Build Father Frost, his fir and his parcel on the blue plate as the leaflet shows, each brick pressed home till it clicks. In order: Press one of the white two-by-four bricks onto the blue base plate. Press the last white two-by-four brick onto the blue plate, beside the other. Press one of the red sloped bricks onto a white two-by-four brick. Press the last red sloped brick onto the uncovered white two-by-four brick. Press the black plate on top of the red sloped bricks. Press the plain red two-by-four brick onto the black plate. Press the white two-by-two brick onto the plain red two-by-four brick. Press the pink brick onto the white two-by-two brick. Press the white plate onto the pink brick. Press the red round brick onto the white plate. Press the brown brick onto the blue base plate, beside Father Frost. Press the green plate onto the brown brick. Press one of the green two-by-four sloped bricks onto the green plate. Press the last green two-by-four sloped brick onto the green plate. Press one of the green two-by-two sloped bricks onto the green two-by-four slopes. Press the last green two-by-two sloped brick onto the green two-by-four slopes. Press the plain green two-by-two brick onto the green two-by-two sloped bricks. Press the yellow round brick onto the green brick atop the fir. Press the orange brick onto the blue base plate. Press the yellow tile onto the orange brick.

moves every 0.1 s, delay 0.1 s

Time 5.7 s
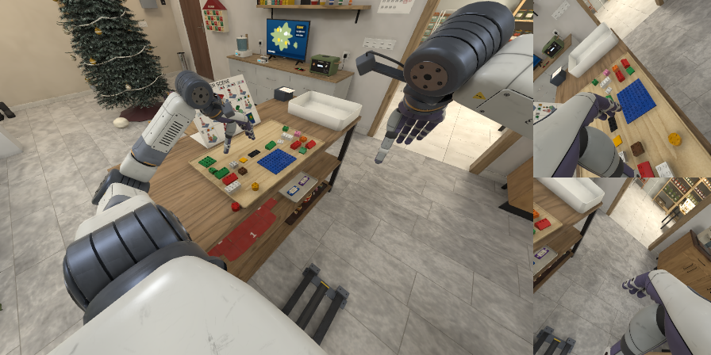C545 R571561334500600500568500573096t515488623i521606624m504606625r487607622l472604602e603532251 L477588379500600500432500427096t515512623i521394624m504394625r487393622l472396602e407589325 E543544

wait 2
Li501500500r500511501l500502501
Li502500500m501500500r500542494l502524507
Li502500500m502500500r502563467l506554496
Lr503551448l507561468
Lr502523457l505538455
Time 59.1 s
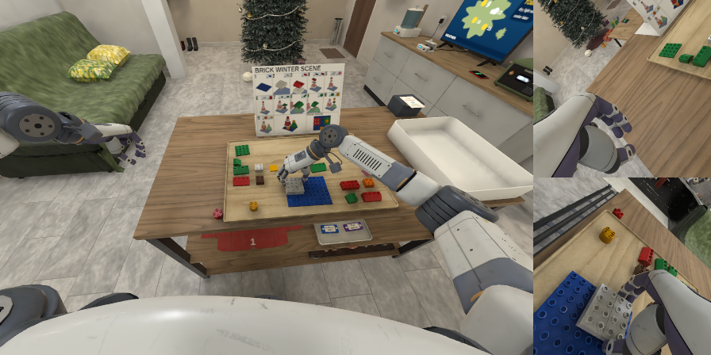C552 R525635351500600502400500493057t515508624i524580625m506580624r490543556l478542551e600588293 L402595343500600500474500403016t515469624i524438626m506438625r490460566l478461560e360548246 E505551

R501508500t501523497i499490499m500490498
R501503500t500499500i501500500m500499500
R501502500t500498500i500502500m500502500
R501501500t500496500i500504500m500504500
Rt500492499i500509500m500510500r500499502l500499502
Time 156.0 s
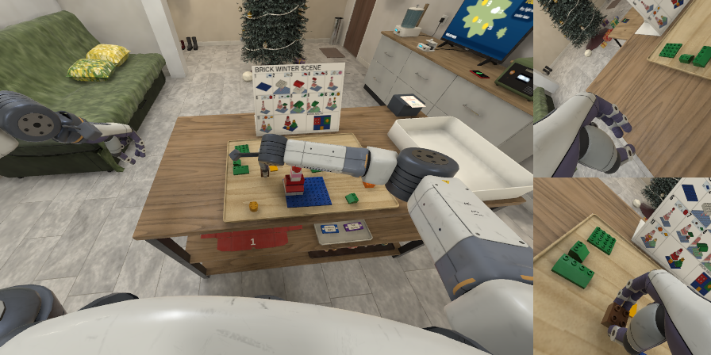C552 R501628360500600500492500600025t515527624i524567625m507567625r490541557l478541551e580574308 L402595343500600500474500403016t515469624i524438626m506438625r490460566l478461560e360549246 E505551

R551496523e535492488
R554496514e538491485
R556496503e543491480
R555496491e545494475
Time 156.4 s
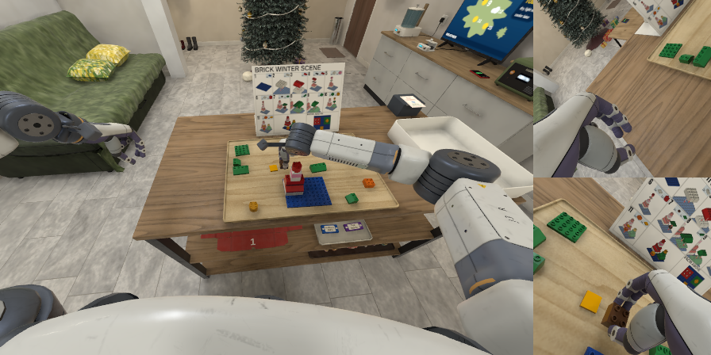C552 R520626367500600500492500600025t515527624i524567625m507567625r490542556l478542551e593571303 L402595343500600500474500403016t515469624i524438626m506438625r490460566l478461560e360549245 E505551

R553496479e548494469
R548498469e546494466
R541503464
R534511464
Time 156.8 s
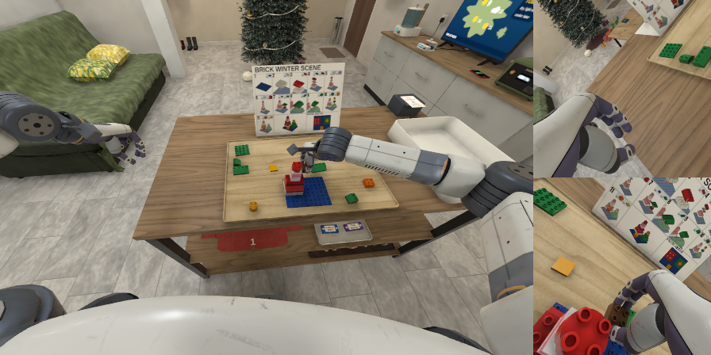C552 R539625359500600501492499600025t515527624i524567625m507567625r490542556l478542551e611569292 L402595343500600500474500403016t515469624i524438626m506438625r490460566l478461560e359549245 E505551

R524515470
R516515478
R509511486
hold
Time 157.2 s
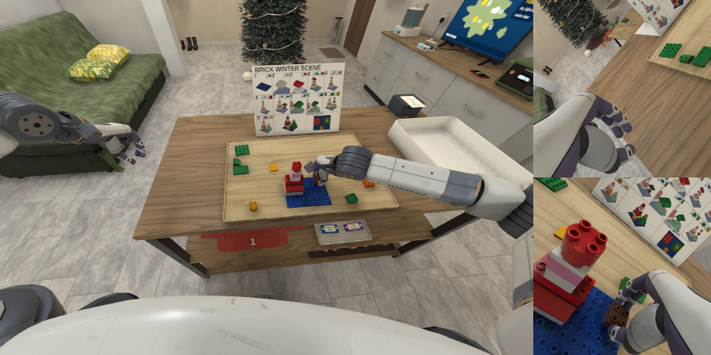C552 R548630348500600500492500600025t515527624i524567625m507567625r490542556l478542551e621570281 L402595343500600500474500403016t515469624i524438626m506438625r490460566l478461560e359549246 E505551

hold
hold
R499505499
R498509498
R500509499
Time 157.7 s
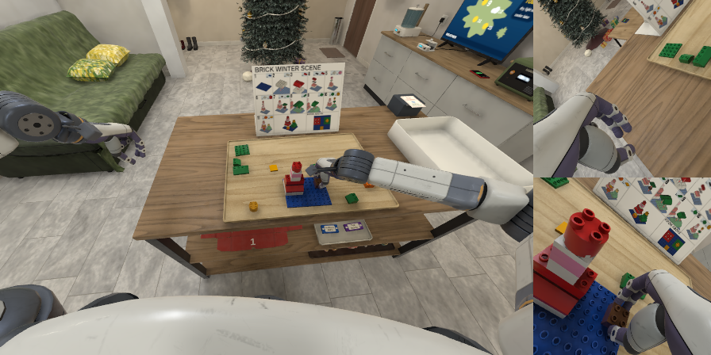C552 R549631347500600500492500600025t515527624i524567625m507567625r490542556l478542551e622571280 L402595343500600500474500403016t515469624i524438626m506438625r490460566l478461560e360549246 E505551

R502504503
R503503504
hold
R499502501
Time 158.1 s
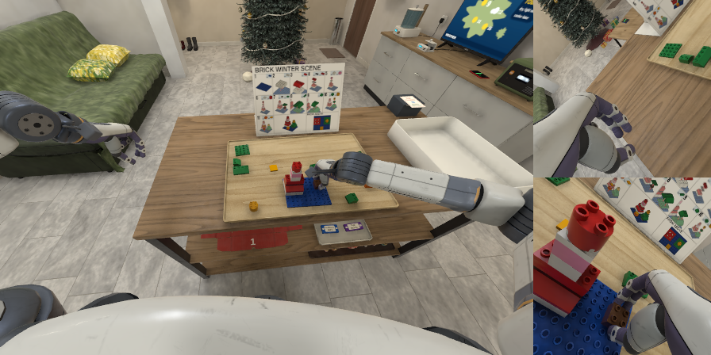C552 R549633348500600500492500600025t515527624i524567625m507567625r490542556l478542551e622572280 L402595343500600500474500403016t515469624i524438626m506438625r490460566l478461560e360549246 E505551

R497502499
R499502497
R501502497
R502502500
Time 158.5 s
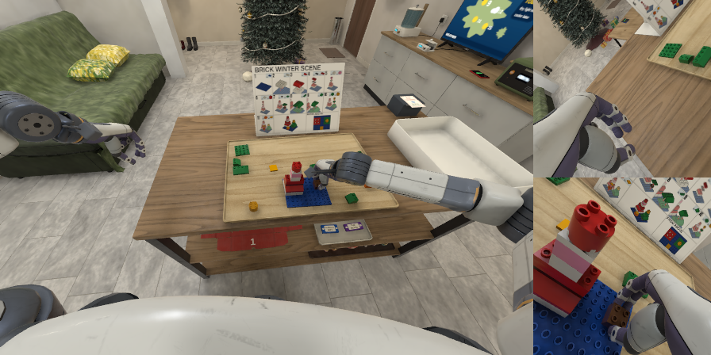C552 R549633347500600500492500600025t515527624i524567625m507567625r490542556l478542551e622572280 L402595343500600500474500403016t515469624i524438626m506438625r490460566l478461560e359549246 E505551

R502502503
R501502502
R500504501
R500510500
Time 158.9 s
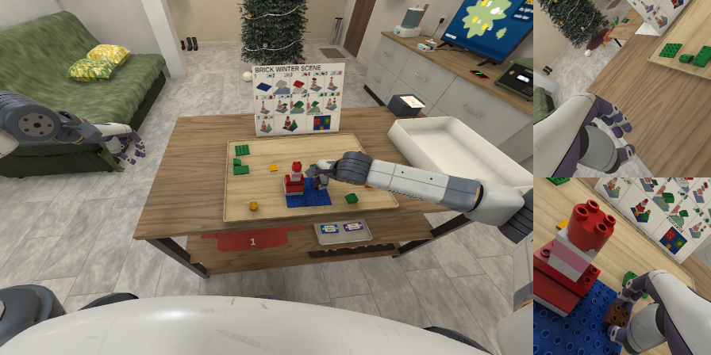C552 R549633348500600500492500600025t515527624i524567625m507567625r490542556l478542551e622572280 L402595343500600500474500403016t515469624i524438626m506438625r490460566l478461560e360549246 E505551

R500516500
R501520500
R501522500e497506501
R501522500
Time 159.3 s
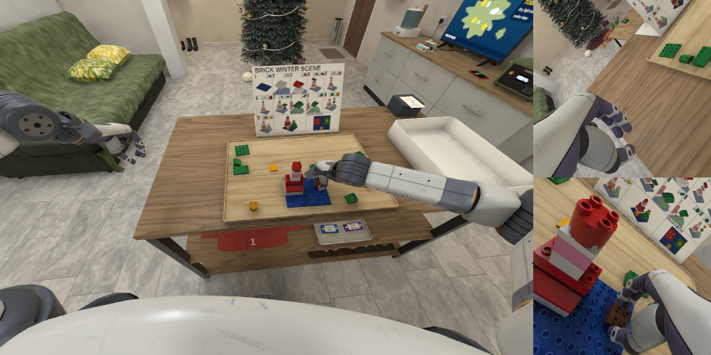C552 R549634348500600501492499600025t515526624i524566625m507566625r490542556l478542551e622573281 L402595343500600501474501403016t515469624i524438626m506438625r490460566l478461560e360549247 E505551

hold
R501517500
R501513499
R501512499
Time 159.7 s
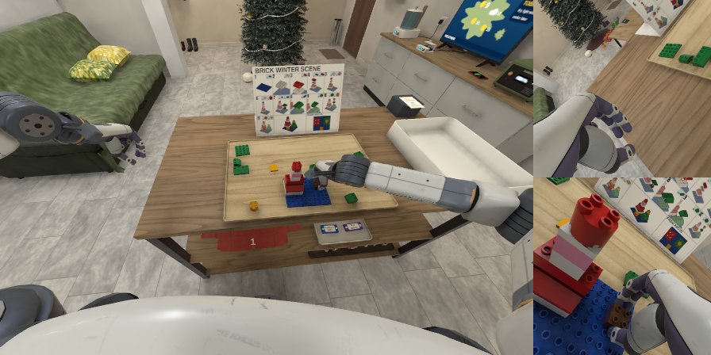C552 R549635349500600502492498600025t515526624i524565625m506566624r490542556l478542551e622573281 L403595343500600501474501403016t515469624i524438626m506438625r490460566l478461560e360549247 E505551

hold
hold
R501507499t504534487i498485495m499485494r500501500
R501502499t501512498i499495499m500495499
R501501500t500499500i500501500m500501500r500499500
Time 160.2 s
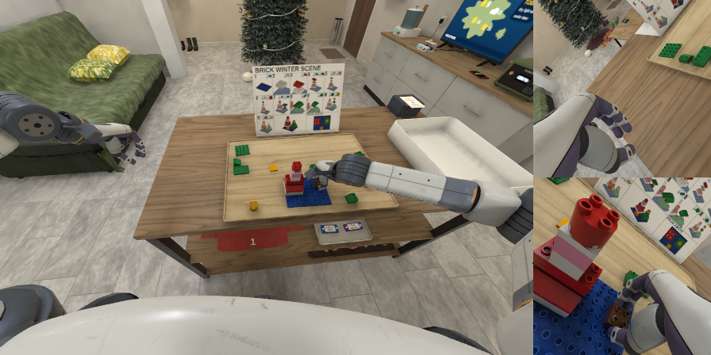C552 R549634348500600501492499600025t515526624i524566625m506566624r490542556l478542551e622572281 L402595343500600500474500403016t515469624i524438626m506438625r490460566l478461560e360549246 E505551

Rt500497500i500503500m500503500r500499500
R500501499t500496500i500505500m500504500
R500500499t500494499i500507500m500507500r500499504l500498504
R500494500t500496500r500499503l500499503
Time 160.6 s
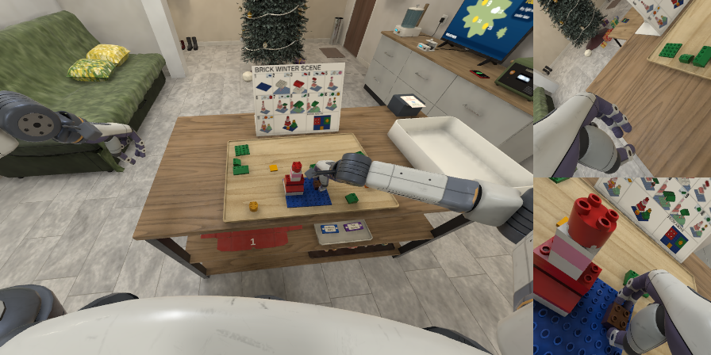C552 R549634347500600500492500600032t515522624i524569625m506569625r490542556l478542551e622572280 L402595343500600500474500403016t515469624i524438626m506438625r490460566l478461560e360549246 E505551

R500486500t500499500i500502500m500502500r500499507l501498505
R500472500
R500459500t500502500l500500502
R500449500r500500502l500500502e504475502
